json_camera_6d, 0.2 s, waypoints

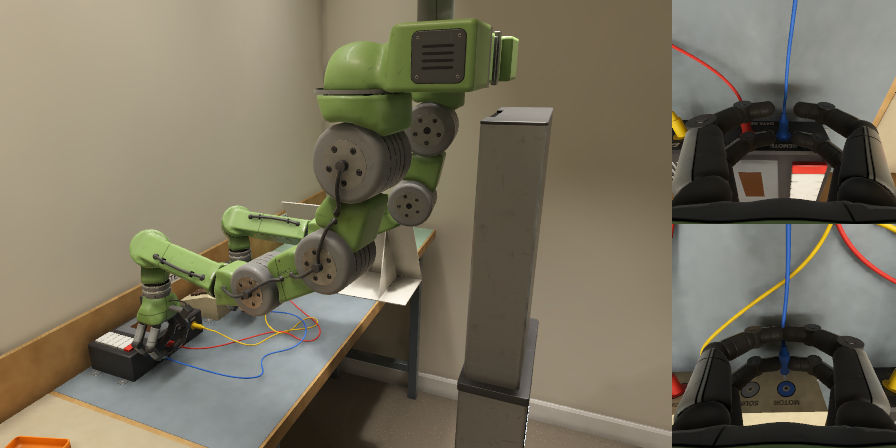R -251 236 1341, 4 95 30, -42 28 -86, 0, tips 19 -6 130, 18 5 130, -18 10 128, -18 -10 128. L -393 293 1103, -1 95 32, -42 28 -86, 17, tips 19 17 131, 18 -17 131, -18 -17 131, -18 17 131. Base. Camera 660, -2 -95 -31
{"right": {"position": [-0.251, 0.236, 1.341], "rotation": [0.907, 0.089, -0.412, -0.420, 0.285, -0.862], "gripper": 0.000, "thumb": [0.019, -0.006, 0.130], "index": [0.018, 0.005, 0.130], "middle": [-0.018, 0.010, 0.128], "ring": [-0.018, -0.010, 0.128]}, "left": {"position": [-0.393, 0.293, 1.103], "rotation": [0.906, 0.146, -0.398, -0.424, 0.284, -0.860], "gripper": 0.017, "thumb": [0.019, 0.017, 0.131], "index": [0.018, -0.017, 0.131], "middle": [-0.018, -0.017, 0.131], "ring": [-0.018, 0.017, 0.131]}, "base": [0.000, 0.000, 0.000]}

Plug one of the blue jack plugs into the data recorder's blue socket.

{"right": {"position": [-0.250, 0.236, 1.341], "rotation": [0.907, 0.089, -0.412, -0.420, 0.285, -0.862], "gripper": 0.000, "thumb": [0.019, 0.012, 0.115], "index": [0.018, -0.022, 0.106], "middle": [-0.018, -0.016, 0.108], "ring": [-0.018, 0.016, 0.108]}, "left": {"position": [-0.393, 0.257, 1.086], "rotation": [0.906, 0.145, -0.399, -0.424, 0.283, -0.860], "gripper": 0.019, "thumb": [0.019, 0.017, 0.131], "index": [0.018, -0.018, 0.131], "middle": [-0.018, -0.018, 0.131], "ring": [-0.018, 0.018, 0.131]}, "base": [0.000, 0.000, 0.000]}
